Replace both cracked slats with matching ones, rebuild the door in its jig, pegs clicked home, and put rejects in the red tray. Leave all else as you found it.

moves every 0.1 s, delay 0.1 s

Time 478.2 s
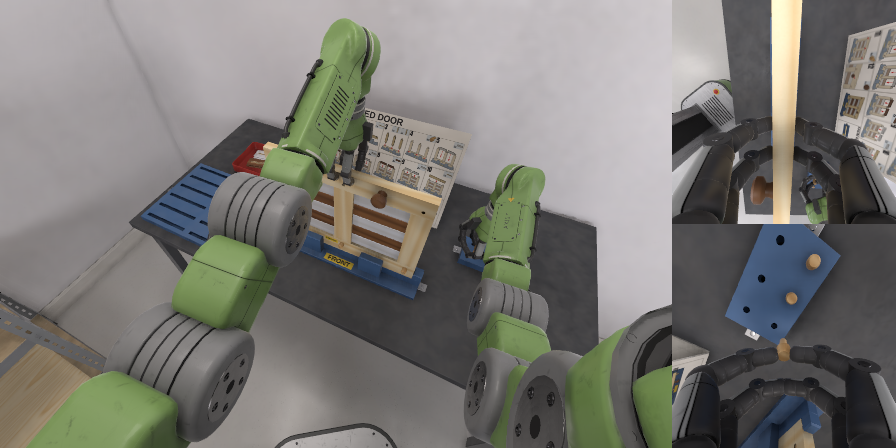C552 R592679368492600501513502401008t518488630i518512631m482505630r482495630e567622296 L507617378500600500544500590015t518515645i518484646m482484646r482515646e479572308 E491552

R476485449503496483500
R473484451503497482500
R469484454503497482500
R465484458503497482500
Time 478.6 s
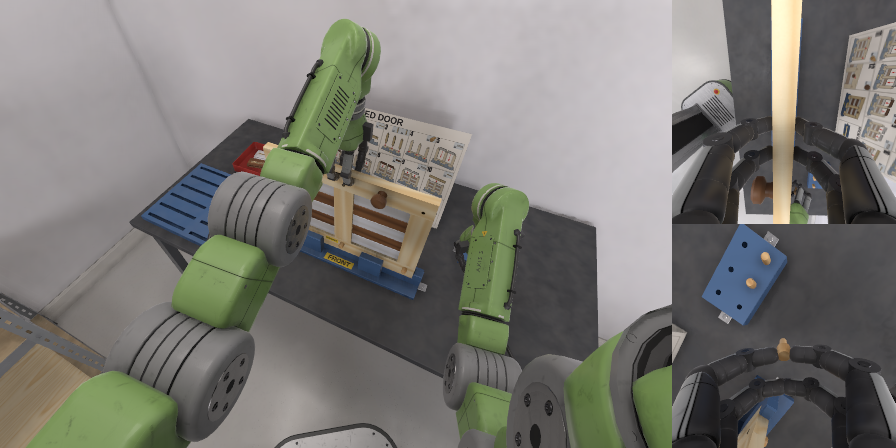C552 R584671349516598508518505402008t518488630i518512631m482505630r482495630e554631273 L507617379500600500544500590015t518515645i518484646m482484646r482515646e479572308 E491552

R459484464503497482500
R454483471503498482500
R449483481503498483500
R447484490504497484500t501519486i499470476
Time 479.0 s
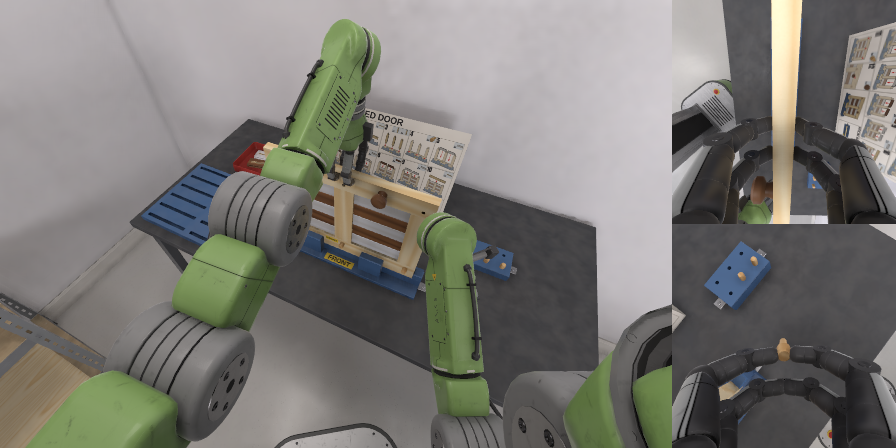C552 R569663334541590515523505403008t518488630i518512631m482505630r482495630e548632252 L507617379500600500544500590015t518515645i518484646m482484646r482515646e479572308 E491552

R446485498505496485500
R445485504505494487500
R445485509506493488500 Lt500471483r500458472
R446485512506492488500
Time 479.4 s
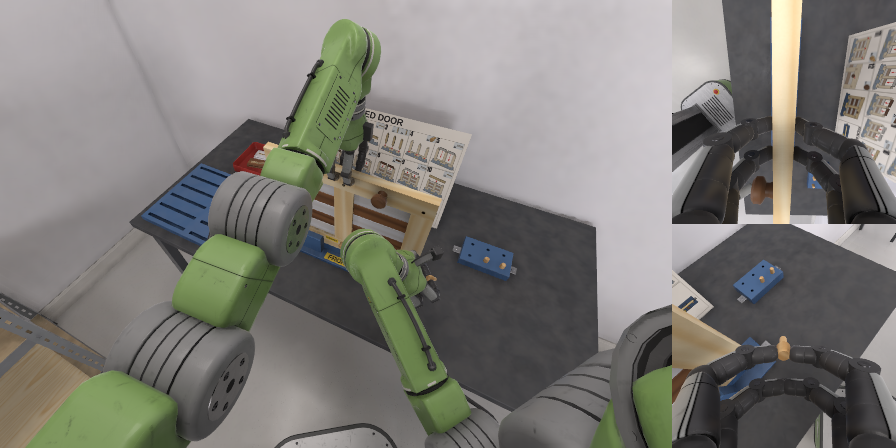C552 R547656333558578524530507405008t520488630i518512631m482505630r482495630e546629253 L507617379500600500544500590015t518515645i518484646m482484646r482515646e479572308 E491552

R447485515506490489500
R448485518507489490500
R450485521507488490500
R451486522507488491500
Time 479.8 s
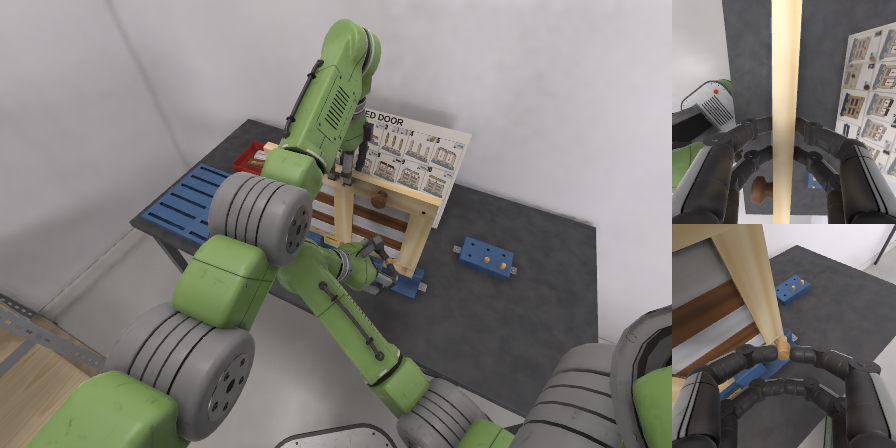C552 R525650340566564539544509411008t520488630i518512631m482505630r482495630e536627262 L507617379500600500544500590015t519515645i518484646m482484646r482515646e479572308 E491552

R451486523507488491500
R451486524507487491500
R452487524507487491500
R452487524507487492500
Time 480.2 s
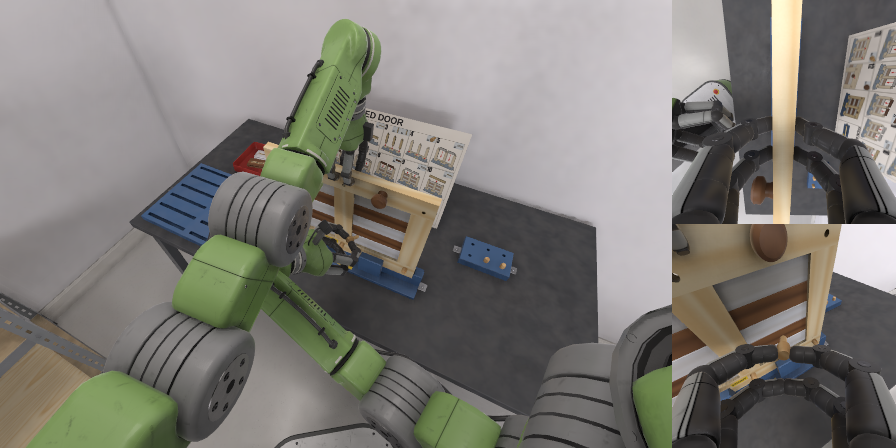C552 R505644351566550555559510420008t520488630i518512631m482505630r482495630e523625269 L507617379500600500544500590015t519515645i518484646m482484646r482515646e479572308 E491552

R452487524507486492500
R452486524507486491500
R453487524507486491500
R452487525507486491500
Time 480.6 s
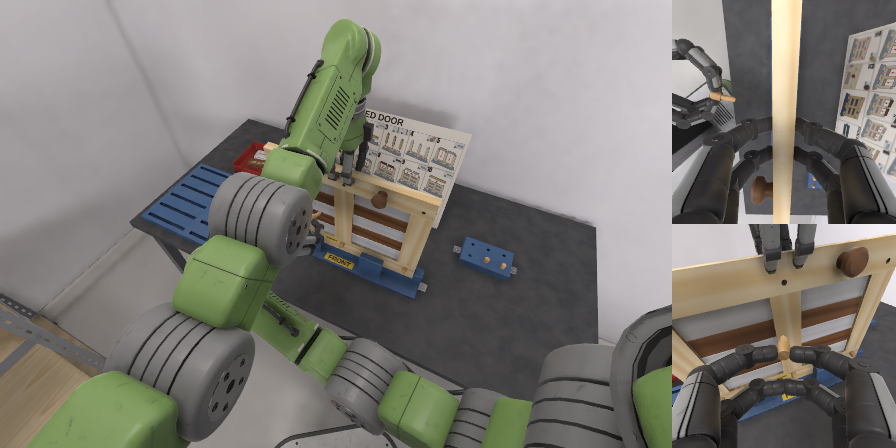C552 R485638361561535571574508433008t520488630i518512631m482505630r482495630e510622274 L507617379500600500544500590015t519515645i518484646m482484646r482515646e480572308 E491552

R452487525506486492500
R454487526506487492500
R463488529506488493500
R475491531505489494500
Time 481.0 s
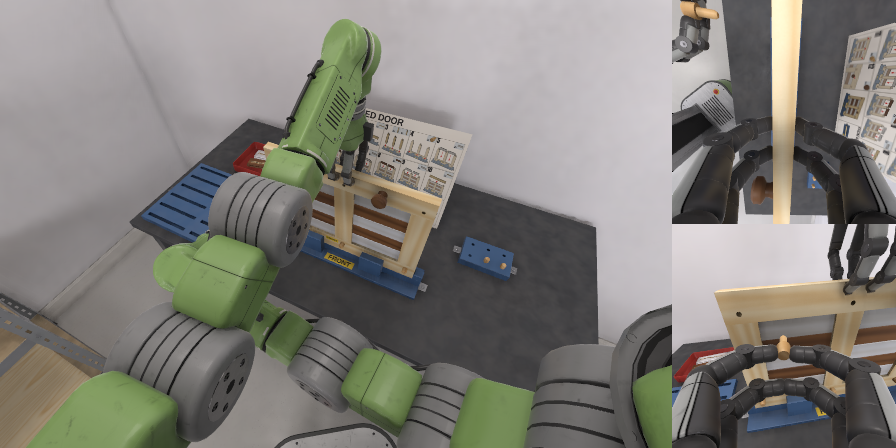C552 R465632373551521583585503447008t520488630i518512631m482505630r482495630e498615280 L507617379500600500544500590015t519515645i518484646m482484646r482515646e480572308 E491552

R490494531503493496500
R503498528501496499500
R509499523t498519486i501470476
R509500517i501470476
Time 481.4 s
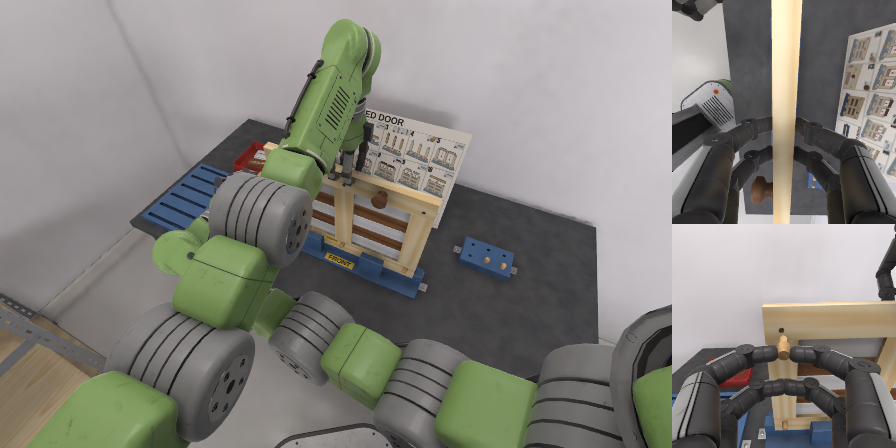C552 R459629385545514588589500455008t520488630i518512631m482505630r482495630e494609286 L507617379500600500544500590015t519515645i518484646m482484646r482515646e480572308 E491552

R505499509500499500500i502470476
Ri502470476
Ri502471476
Ri501471476
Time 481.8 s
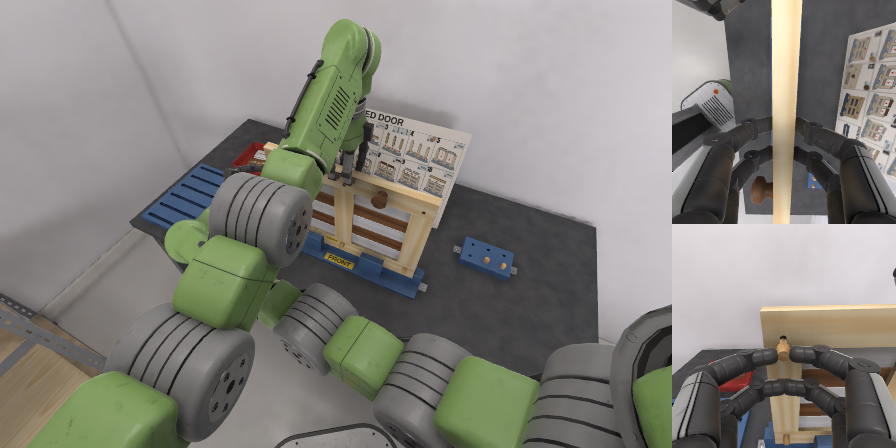C552 R461629390544514589590500456008t517488630i518512631m482505630r482495630e495609288 L507617378500600500544500590015t519515645i518484646m482484646r482515646e480572308 E491552

Ri501471476
Ri501471476
R501500499i501471476
R502500499
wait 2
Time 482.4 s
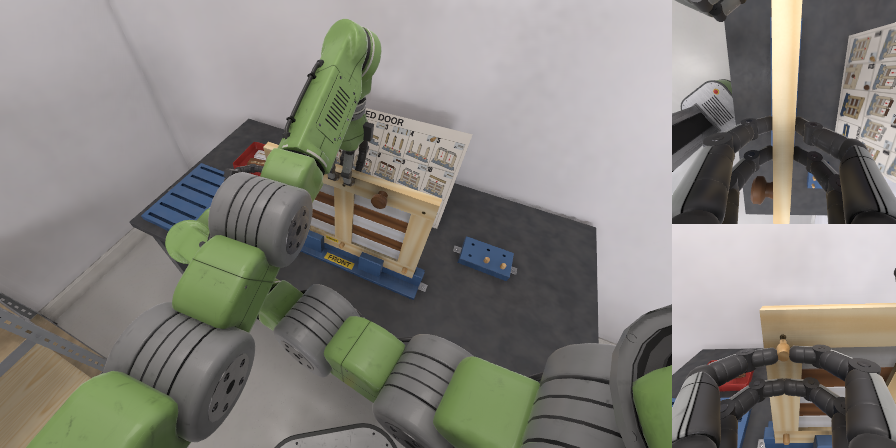C552 R461629390543514589590500456008t517488630i518512631m482505630r482495630e495609288 L507617378500600500544500590015t519515645i518484646m482484646r482515646e480572308 E491552

hold
R500498500
R501497502
R503498506
R505500509
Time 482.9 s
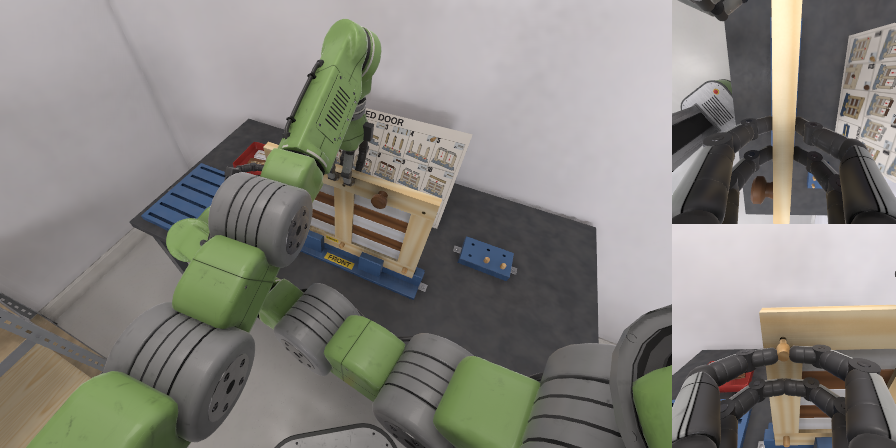C552 R461629391543514589590500456008t517488630i518512631m482505630r482495630e495609289 L507617379500600500544500590015t519515645i518484646m482484646r482515646e480572308 E491552

R506500511
R506500511
R506500511
R506500511
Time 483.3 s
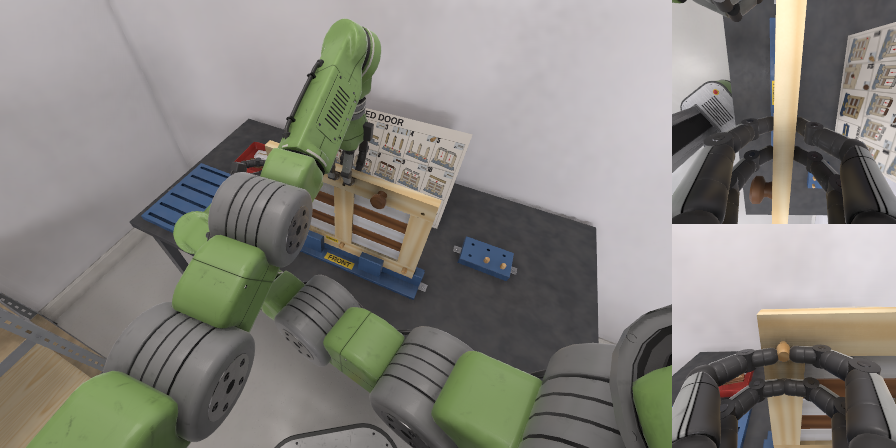C552 R463629396544514589590500456008t517488630i518512630m482505630r482495630e495608291 L507617379500600500545500589015t518516646i518485646m482484646r482515646e480572308 E491552

R507500511500499501500
R507499511
R506499509t501519487i500471478
R504499505 Lt500468482i500541470m500542471
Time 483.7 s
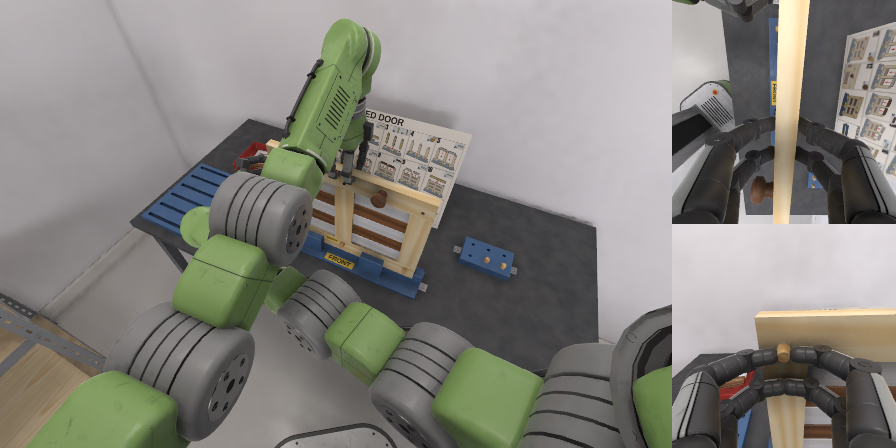C552 R465629399543513589590501457009t517488630i518513629m482505630r482495630e496607293 L507617379501600501545499589015t518518646i518487645m482486646r482517646e480572308 E491552

R502499499
R499499493
R496499489
R495499488
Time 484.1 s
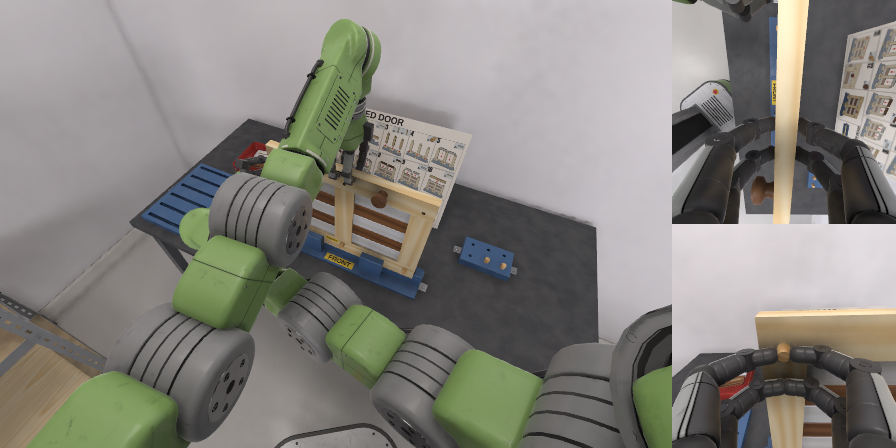C552 R464629397543514589590500457008t517488630i518512630m482505630r482495630e496608292 L507617379501600500545499590015t518517646i518486645m482486646r482517646e480572308 E491552

R497499491t501519485
hold
hold
hold
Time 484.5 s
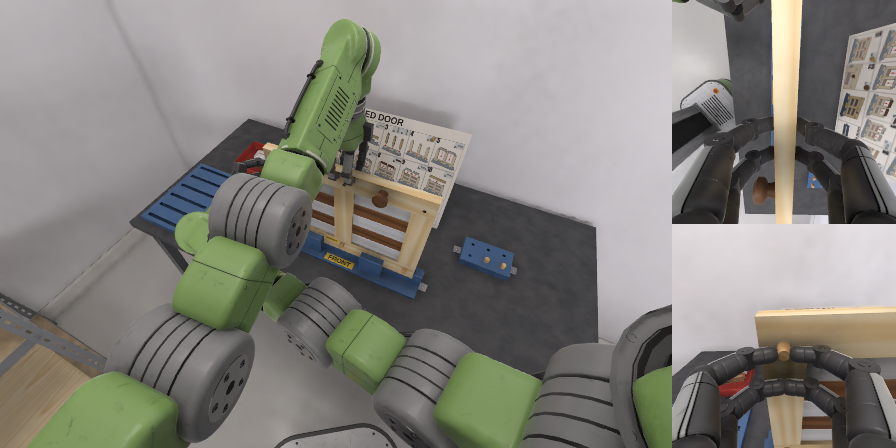C552 R463629395543514589590500457008t519488631i518512631m482505630r482495630e496609291 L507617378501600500544500590015t518516645i518485646m482486646r482517646e480572308 E491552

R501499499
R501499501t500515489i500476483m500478483r500522483
R501498501t500505496i500491495m500491495r500509495
Rt500499500i500500501m500499500r500501500
